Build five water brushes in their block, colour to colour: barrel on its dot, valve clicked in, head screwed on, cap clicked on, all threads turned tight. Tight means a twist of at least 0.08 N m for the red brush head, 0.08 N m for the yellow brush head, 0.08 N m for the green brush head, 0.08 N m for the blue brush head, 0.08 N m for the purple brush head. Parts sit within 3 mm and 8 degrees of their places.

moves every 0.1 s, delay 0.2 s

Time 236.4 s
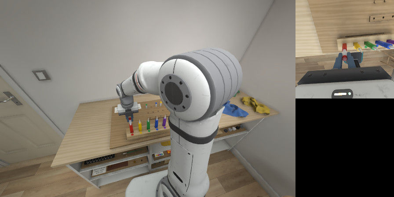C538 R472625348500600500597500523015e518520283

R500509500
R500509500
R500511500
R500512500
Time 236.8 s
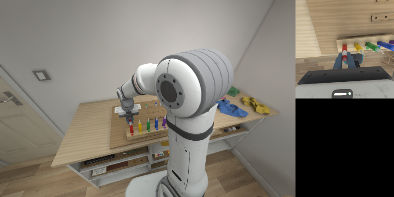C538 R471629349500600500597500523015e517520285

R500513499
hold
hold
R501506500
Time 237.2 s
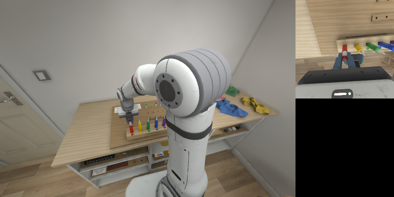C538 R471630349500600501597500523016e516520285

R501502500
R500500500
R500499499
hold
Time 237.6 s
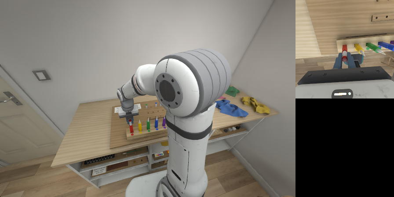C538 R471630349500600500597500523015e517520285

hold
hold
R500499500500500500512
hold
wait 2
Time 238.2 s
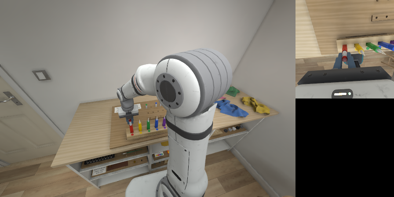C538 R471630348500600500597500523015e517520285

hold
hold
R500495500500500500503
R500486501
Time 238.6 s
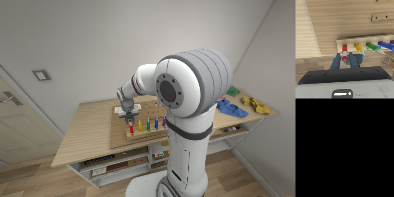C538 R471630348500600500597500523027e517520285

R503480511500502500500
R506479529500506500500
R510485546500509500500
R514495554500510500500
